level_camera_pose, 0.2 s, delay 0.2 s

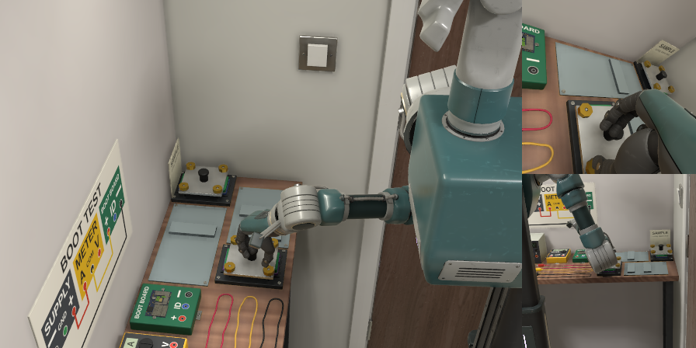R -10 1037 1033, 1 100 3, -72 -1 70, 31, tips 15 24 124, 24 70 125, 6 70 126, -10 40 66, -21 39 59. Base. Camera 1108, 0 62 79, 100 0 0
R498759508501600503428499570031t500500500i500500500m500500500r500500500l500500500 B500500500

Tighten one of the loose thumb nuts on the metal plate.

R493759509499600500401499487031i499500499
